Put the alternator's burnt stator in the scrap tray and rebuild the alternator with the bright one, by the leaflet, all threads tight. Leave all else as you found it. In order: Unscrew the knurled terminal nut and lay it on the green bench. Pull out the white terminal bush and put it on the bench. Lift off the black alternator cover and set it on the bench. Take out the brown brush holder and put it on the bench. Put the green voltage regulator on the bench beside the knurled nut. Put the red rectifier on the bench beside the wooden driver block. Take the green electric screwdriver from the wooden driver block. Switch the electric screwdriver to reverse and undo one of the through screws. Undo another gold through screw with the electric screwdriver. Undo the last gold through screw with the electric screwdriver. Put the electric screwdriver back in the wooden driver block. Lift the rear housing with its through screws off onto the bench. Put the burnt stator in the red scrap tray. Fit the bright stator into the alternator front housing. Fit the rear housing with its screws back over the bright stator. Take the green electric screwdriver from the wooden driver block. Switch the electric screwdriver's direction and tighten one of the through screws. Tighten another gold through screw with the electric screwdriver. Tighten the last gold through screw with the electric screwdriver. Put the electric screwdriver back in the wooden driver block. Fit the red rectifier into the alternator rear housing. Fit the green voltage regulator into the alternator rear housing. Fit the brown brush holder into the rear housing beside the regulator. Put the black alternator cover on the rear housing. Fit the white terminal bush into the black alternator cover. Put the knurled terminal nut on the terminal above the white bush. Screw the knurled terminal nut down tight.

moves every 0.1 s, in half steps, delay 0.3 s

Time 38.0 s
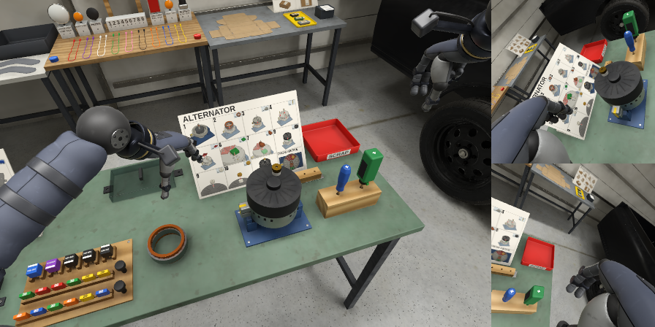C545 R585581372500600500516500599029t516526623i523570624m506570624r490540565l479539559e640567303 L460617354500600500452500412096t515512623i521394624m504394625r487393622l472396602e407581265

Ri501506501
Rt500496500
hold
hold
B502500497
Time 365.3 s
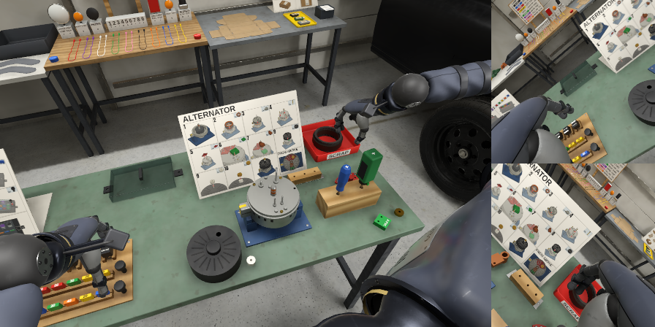C545 R570637412498600502442497581044t515517624i524576625m506577625r490540566l479539560e666578385 L428621310500600500528500404096t515512623i524394624m506394625r490460566l478461559e453580209

R518496511500462500500t500503500i500497500m500496500
R517498514500464500500t500503500
R515498515501464498500t501508498i500495499m500495499r500500499l500500499
R514498513501462498500t500502500i500499500m500499500r500500499
R516500512500462500500i500501500r500500501
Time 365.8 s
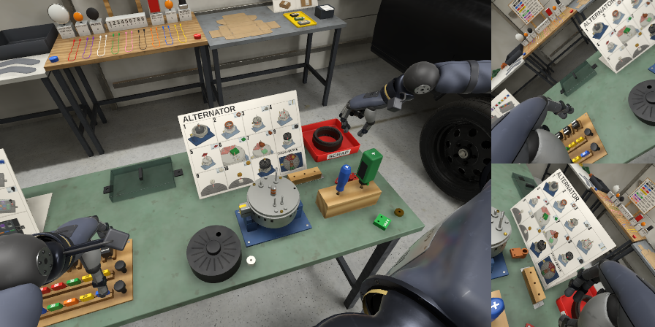C545 R575636415497600500417498556024t515526624i524565625m506566625r490540566l479539560e673581378 L429621310500600500528500404096t515512623i524394624m506394625r490460566l478461559e453580209

R516500512500462500500r500500501
R516500512500462500500
R516504512501462498500
R516508512501462498500
R516510512499462498500
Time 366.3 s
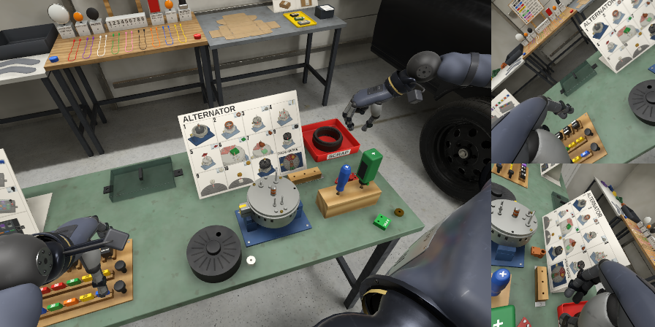C545 R579636418498600500403498524021t515529624i524565625m506565625r490540566l479539559e674581378 L429621310500600500528500404096t515512623i524394624m506394625r490460566l478461559e453580209

R516512512500462500500
R514518513500462500500
R514528513502466499500e479490521 Le500502500
R512548511501472498500
R509566508499480498500
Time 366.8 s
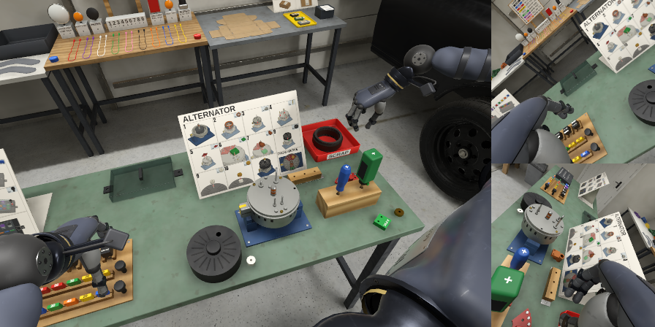C545 R583639422499600500401499488021t515529624i524565625m506565625r490540566l479539559e670580381 L429621310500600500528500404096t515512623i524394624m506394625r490460566l478461559e453580209

R505588503500488500500
R502600501
R502608499
R502608499
R500602500
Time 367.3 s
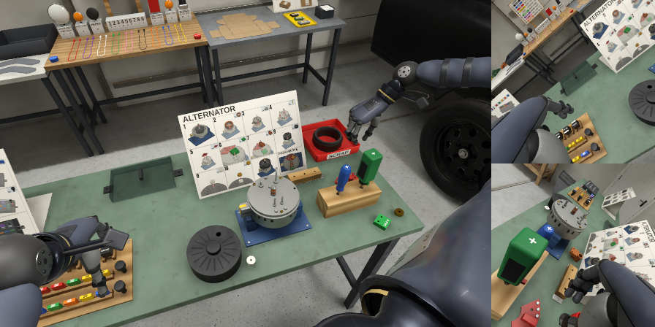C545 R585659423500600500404500472021t515529624i524565625m506565625r490540566l479539559e664581387 L428621310500600500528500404096t515512623i524394624m506394625r490460566l478461559e453580209

R498592501
R500570500
R500546500
R500522500
hold
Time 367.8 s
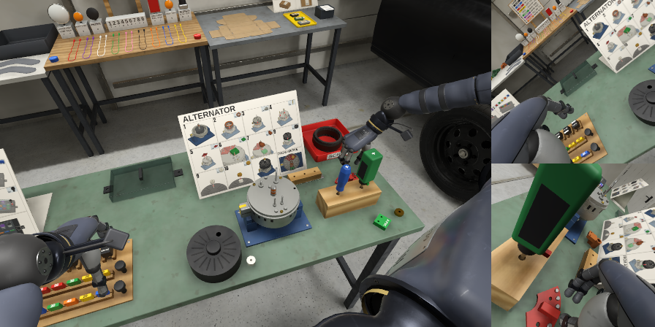C545 R585685423500600500404500472021t515529624i524565625m506565625r490540566l479539559e656590392 L428621310500600500528500404096t515512623i524394624m506394625r490460566l478461559e453580209

hold
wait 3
R500498500
hold
hold
hold
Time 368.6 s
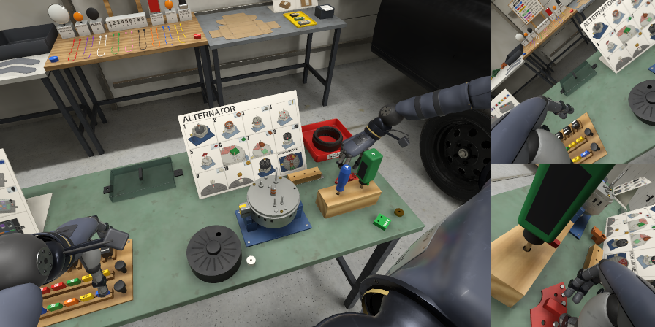C545 R585687424499600500404500472021t515529624i524565625m506565625r490540566l479539559e655591393 L429621310500600500528500404096t515512623i524394624m506394625r490460566l478461559e453580210

R498510501499500498500
R497520503
R497526503
R498526501
R500524500
R500518500
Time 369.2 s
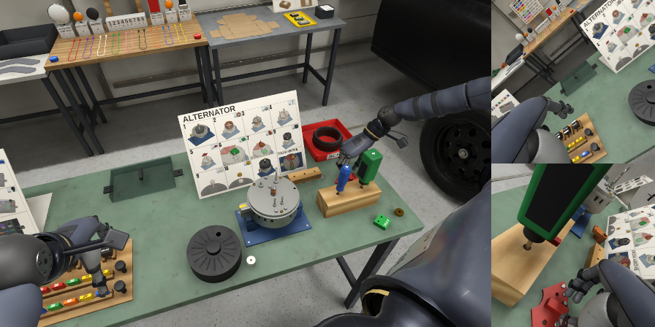C545 R585690424500600500404500472021t515529624i524565625m506565625r490540566l479539559e653593394 L429621310500600500528500404096t515512623i524394624m506394625r490460566l478461559e453580210

R500510500500500500500
hold
hold
R500500500
Rt500505500i500496500m500496500
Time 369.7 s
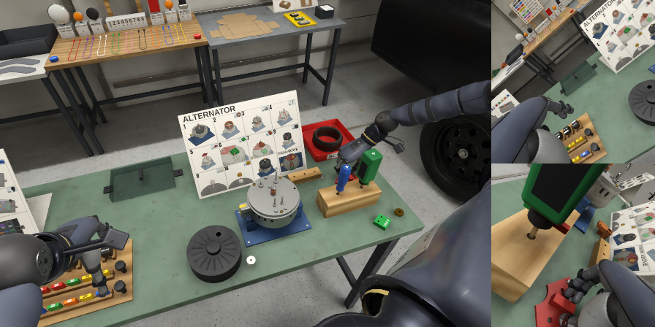C545 R585695424500600500404500472021t515529624i524565625m506565625r490540566l479539559e651595394 L429621310500600500528500404096t515512623i524394624m506394625r490460566l478461559e453580210

Rm500495500
Rt500505500i500495500m500495500
Rt500505500i500495500m500495500
Rt499500500i500495500m500495500
Rt500499500i500497500m500500499
Rt501512496i499496498m500495497r500500499
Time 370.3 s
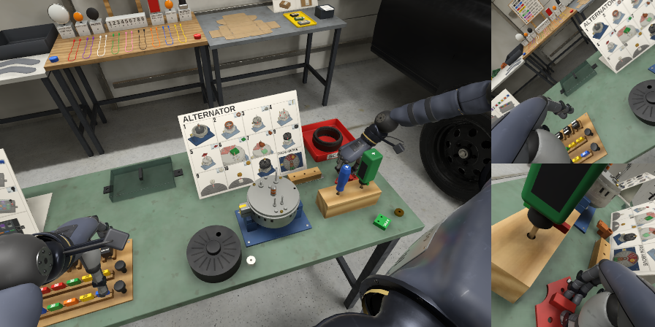C545 R585695424500600500404500472012t515533625i524560625m506560626r490540566l479539559e651595394 L429621310500600500528500404096t515512623i524394624m506394625r490460566l478461559e453580210

Rt502524491i498492496m500492495r500500497l501500498
Rt503531487i498488495m499488494
Rt503528488r500500497l501501497
Ri498487495m499487494r500500497
Rr500500497l501500498
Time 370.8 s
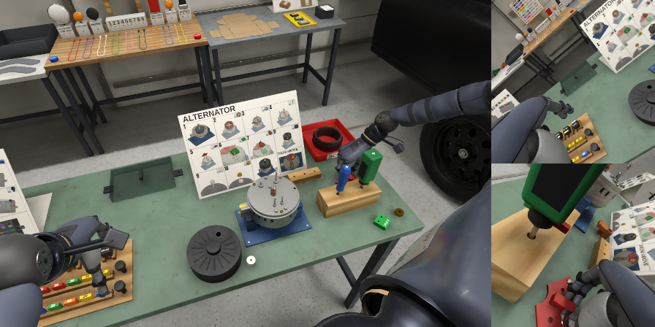C545 R585695424500600500404500472008t515535624i524559625m506559625r490540564l479539558e651595394 L429621310500600500528500404096t515512623i524394624m506394625r490460566l478461559e453580210

Rr500500497l500500498
R500496500
R500482500r500500497l500500498
R500460500
R500432500r500501498l500501498
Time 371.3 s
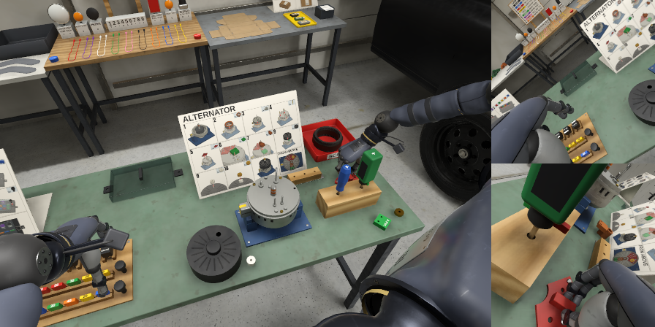C545 R585695424500600500404500472008t515535624i524559625m506559625r490540560l479540554e651595394 L429621310500600500528500404096t515512623i524394624m506394625r490460566l478461559e453580210

R499410498
R495396497
R491392496r500501499l500501499e530464483
R474398491e518466491
R455408482e502474501
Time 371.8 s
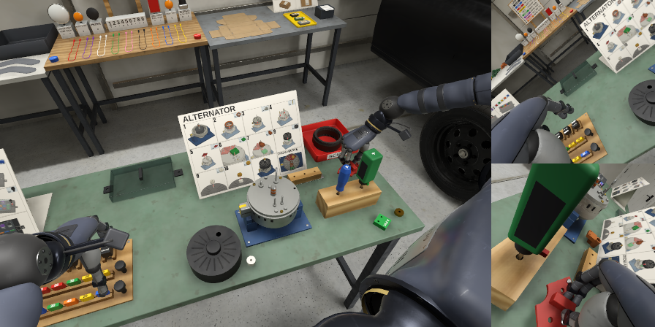C545 R584675424500600500404500472008t515535624i524559625m506559625r490541558l478541552e659587391 L429621310500600500528500404096t515512623i524394624m506394625r490460566l478461559e453580210

R432426474r499501499e484480511
R415444466e465482523
R408458462e456482527
R405466461e446480530
R403468461 Le500496500
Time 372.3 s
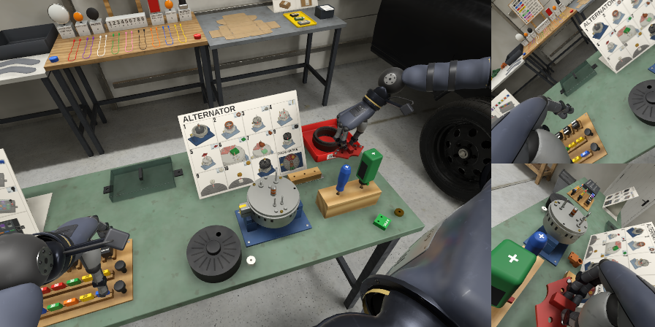C545 R570653418500600500404501472008t515535624i524559625m506559625r490542556l478542551e657580392 L429621310500600500528500404096t515512623i524394624m506394625r490460566l478461559e453580210

R403468459
R403468459
R405470459
R403468461
R403470461501500502500
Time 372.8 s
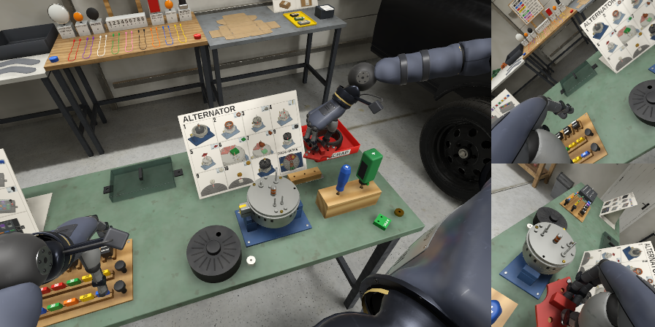C545 R544644408501600500404501472008t515535624i524559625m506559625r490542556l478542551e639573400 L429621310500600500528500404096t515512623i524394624m506394625r490460566l478461559e453580210

R405468459e411470509
R407472460
R420494467
R438522474
R469536486
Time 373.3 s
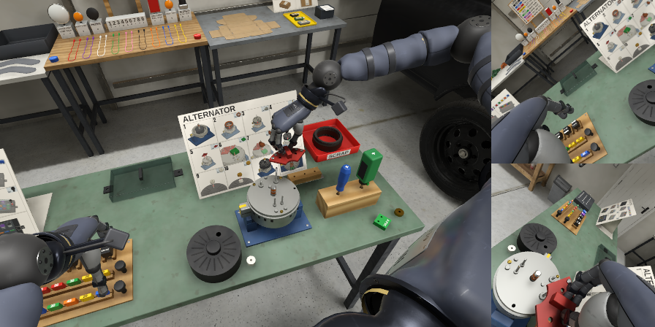C545 R517636397500600500404500472008t515535624i524559625m506559625r490542556l478542551e616567404 L428621310500600500528500404096t515512623i524394624m506394625r490460566l478461559e453580210

R493536496
R502522501
hold
hold
hold
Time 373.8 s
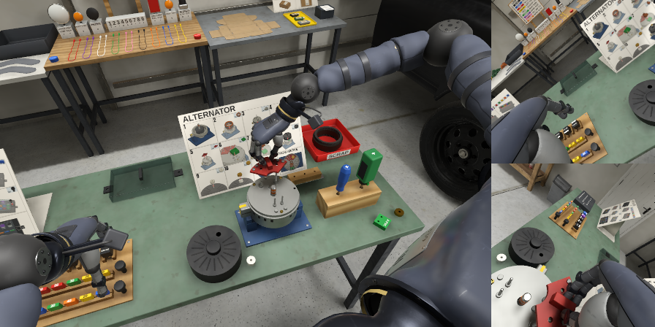C545 R509643393500600500404500472008t515535624i524559625m506559625r490542556l478542551e606570404 L428621310500600500528500404096t515512623i524394624m506394625r490460566l478461559e453580210

R499508498501500502500e500500500
R501516498499500504500e504504501
R502520499499500504500e502508501
R502520501t504527488i497486494r500501499
R500512500
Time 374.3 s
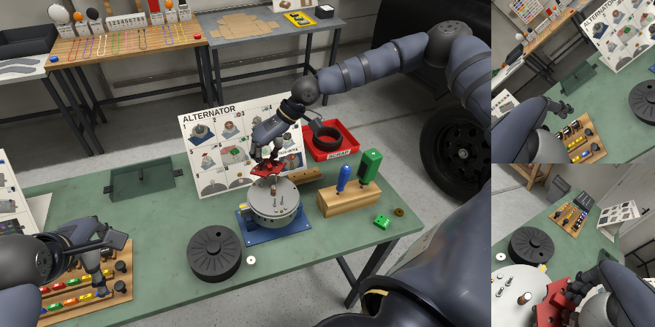C545 R508645393498600500404498472008t515535624i524558625m506559625r490542556l478542551e607570404 L428621310500600500528500404096t515512623i524394624m506394625r490460566l478461559e453580210

hold
hold
hold
R502514499
R502530499
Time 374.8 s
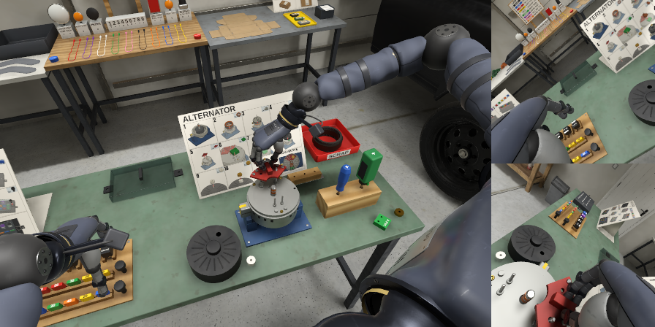C545 R508648393498600500404498472008t515535624i524558625m506559625r490543556l478542551e606572405 L428621310500600500528500404096t515512623i524394624m506394625r490460566l478461559e453580210

R500540500
R500540500
R500534500
R500524500
R499512498
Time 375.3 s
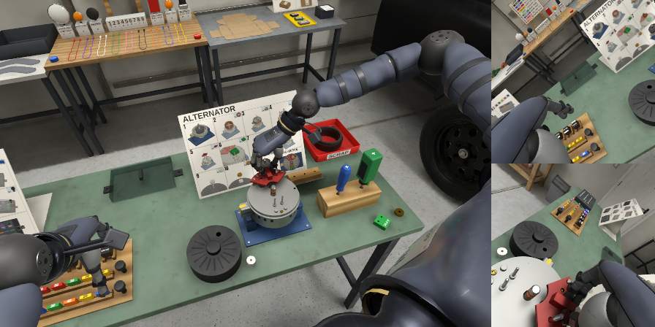C545 R509655393498600500404498472008t515535624i524558625m506559625r490543556l478542551e605576405 L428621310500600500528500404096t515512623i524394624m506394625r490460566l478461559e453580209

hold
R502502499
hold
Rt503520492i498490496m499491496
Rt501507498i499496499m500497499
Rt500499500i500501500m500501500
Rt500498500i500502500m500502500
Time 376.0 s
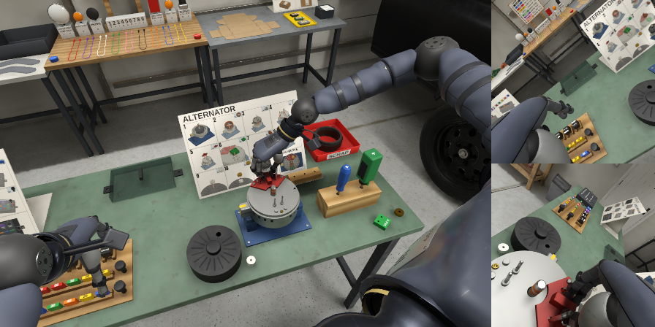C545 R508659393497600500404498472009t515535624i524559625m506559625r490543556l478542551e605578405 L428621310500600500528500404096t515512623i524394624m506394625r490460566l478461559e453580209

Rt500497500i500503500m500503500
Rt500496500i500504500m500504500
Rt500494500i500504500m500504500r500498504l501498502
Rt500493501r500499504l501498506
Rt500493501r500498507l500499504
Ri500503501l500499503
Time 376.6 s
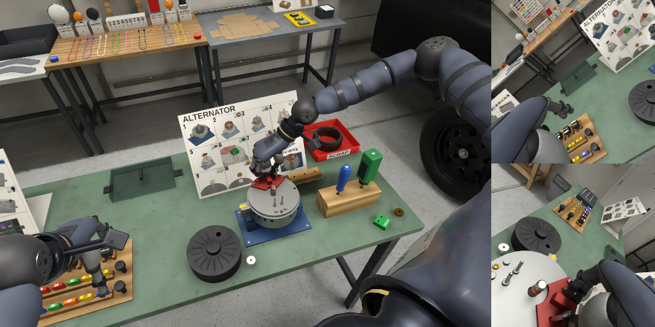C545 R509659393498600500404498472016t515532624i524563625m506564625r490542556l478541551e605578405 L428621310500600500528500404096t515512623i524394624m506394625r490460566l478461559e453580209

R500498500t500495501r500500503l500500502
R500484500t500500501i500503501r500500502e502486499
R498464501t500502500r500500502l500500502e504474499
R498444501t500503500r500500502
R504434499i500499499r500500502l500500502
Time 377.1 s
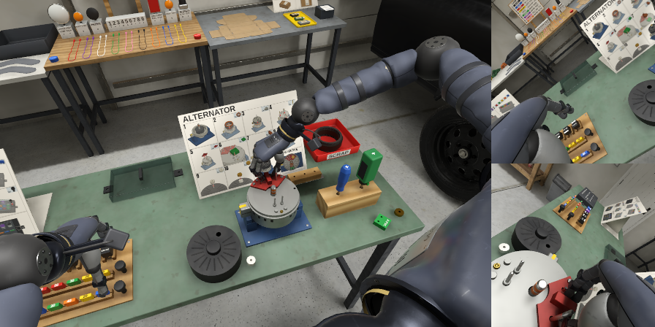C545 R509657393498600500404498472025t515525625i524566626m506565625r490541564l478539557e605577405 L429621310500600500528500404096t515512623i524394624m506394625r490460566l478461559e453580210

R529442494500496500500l501500501
R555458488500492500500i500499500l501500501
R581480485500486500500e576490497
R601498481499482498500
R606506478499482498500
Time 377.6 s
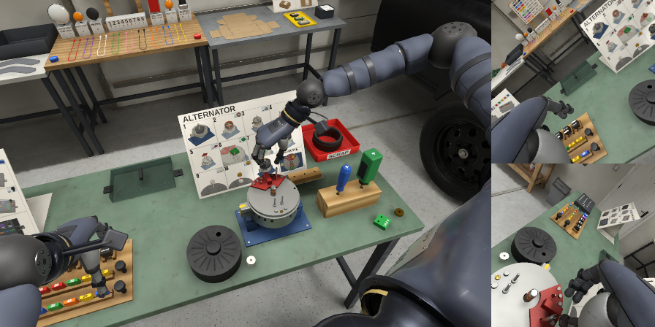C545 R514643392497600500405498469022t515528625i524565625m506565625r490540566l479539559e613570405 L428621310501600500528500404096t515512623i524394624m506394625r490460566l478461559e453580210

R606508478499482498500
R606508478499482498500
R606506478499482498500e599514467
R606506478499482498500e597516460
R606506478499482498500e592518452
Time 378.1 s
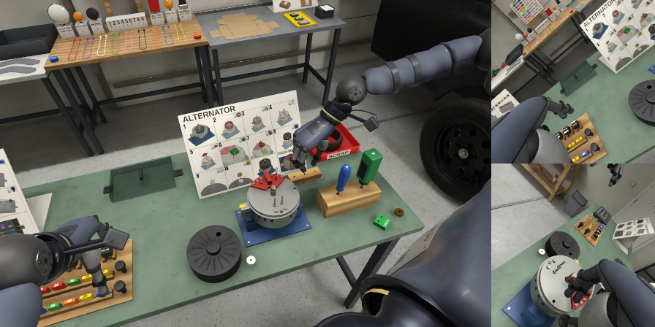C545 R542644386498600500411498454022t515528625i524565626m506565625r490540566l479539560e640574400 L429621310501600500528500404096t515512623i524394624m506394625r490460566l478461559e453580210

R606508478499482498500
R606508478499482498500
R606510478499482496500
R607514480499482496500
R601530481499484498500
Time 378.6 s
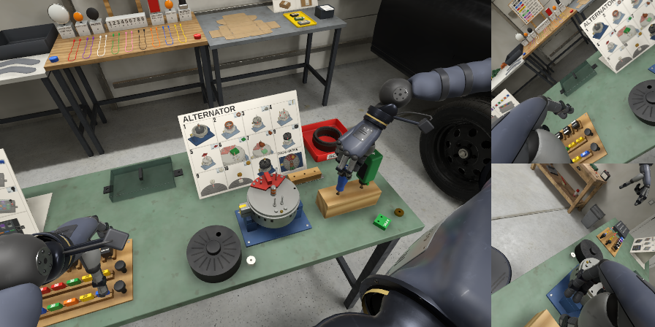C545 R571645380498600501420499440022t515528625i524565626m506565625r490540566l479539560e665579386 L429621310501600500528500404096t515512623i524394624m506394625r490460566l478461559e453580209

R591550482499484498500
R569574486499488496500
R545592491499492496500
R524602497
R510606499500498500500
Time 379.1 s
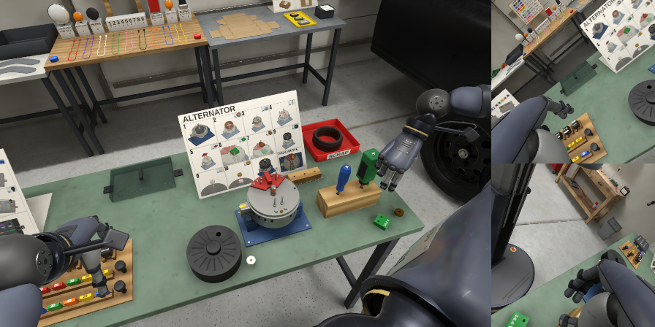C545 R596656375499600500429500429022t515528625i524565626m506565625r490540566l479539560e681584368 L429621310500600500528500404096t515512623i524394624m506394625r490460566l478461559e453580209

R502602499
R500592500
R502568499e467518530
R502544499e480516518
R500522500e492510507
